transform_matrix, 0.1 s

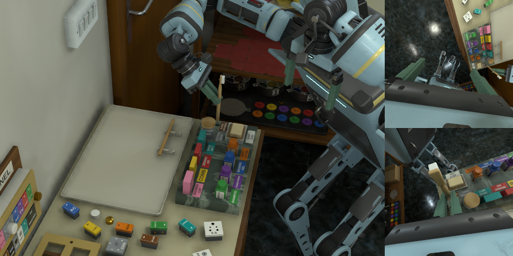R 377 -239 138, -46 53 -71, 76 65 0, 10. L 398 159 434, 0 -1 -100, 21 -98 1, 110. Base. Camera 1214 968 1255, -40 -65 -64, -86 51 3
right matrix: -0.463 0.759 -0.457 0.377 0.545 0.651 0.529 -0.239 0.699 -0.004 -0.715 0.138; gripper: 0.010
left matrix: 0.977 0.215 0.004 0.398 0.215 -0.977 -0.005 0.159 0.002 0.006 -1.000 0.434; gripper: 0.110
base: 0.000 0.000 0.000

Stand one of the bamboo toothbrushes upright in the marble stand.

right matrix: -0.457 0.762 -0.458 0.377 0.542 0.647 0.536 -0.238 0.705 -0.003 -0.709 0.135; gripper: 0.007
left matrix: 0.977 0.215 0.003 0.399 0.215 -0.977 -0.005 0.159 0.002 0.006 -1.000 0.434
